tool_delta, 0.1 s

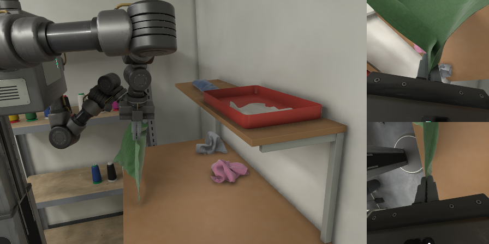R -181 300 839, -16 98 14, 96 12 24, 2. L -186 309 1046, 60 80 -9, -46 43 77, 2. Base. Camera 592, -2 30 95, 100 7 0

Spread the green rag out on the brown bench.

R500497501502500500498 L501500500499500500498
